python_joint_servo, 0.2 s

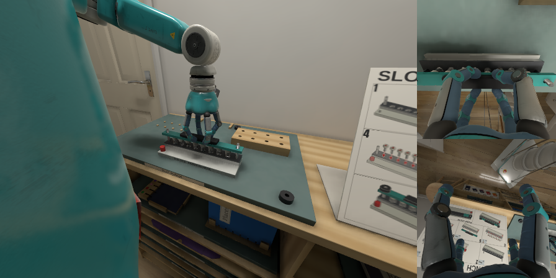R joints 127 60 -104 112 -54 75 155, 383 -167 317, 0 0 -100, 0 100 0, 126, tips 0 -73 123, 72 0 123, 0 72 123, -72 0 123. L joints 59 91 -75 131 -97 70 40, 317 373 89, -1 1 -100, 97 -26 -2, 31, tips 0 21 122, 22 0 123, 0 -23 123, -23 0 122. Torso joints 488. Base. Head 55 28. Camera 129 75 270, 51 72 -47, 82 -57 0
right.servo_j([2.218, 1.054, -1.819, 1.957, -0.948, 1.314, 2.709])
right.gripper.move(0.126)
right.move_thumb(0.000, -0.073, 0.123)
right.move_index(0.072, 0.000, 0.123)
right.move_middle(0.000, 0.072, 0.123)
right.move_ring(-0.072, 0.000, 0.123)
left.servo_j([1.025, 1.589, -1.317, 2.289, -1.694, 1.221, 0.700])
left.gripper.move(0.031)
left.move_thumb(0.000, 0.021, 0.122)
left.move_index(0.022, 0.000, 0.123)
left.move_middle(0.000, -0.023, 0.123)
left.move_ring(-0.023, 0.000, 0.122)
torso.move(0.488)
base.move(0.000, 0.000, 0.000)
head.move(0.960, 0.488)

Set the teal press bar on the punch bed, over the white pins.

left.servo_j([1.023, 1.585, -1.318, 2.285, -1.695, 1.220, 0.701])
left.gripper.move(0.016)
left.move_thumb(0.000, 0.000, 0.111)
left.move_index(-0.009, 0.000, 0.104)
left.move_middle(0.002, 0.008, 0.105)
left.move_ring(0.006, 0.000, 0.105)
head.move(0.958, 0.488)
